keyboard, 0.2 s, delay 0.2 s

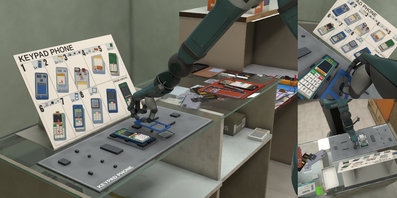R -28 496 1186, -11 99 -7, -78 -4 63, 6, tips 18 31 107, 18 61 108, 7 44 68. Camera 534, 0 33 94, 100 1 0

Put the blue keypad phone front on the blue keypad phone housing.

> a19 f4 s12 q2 x3
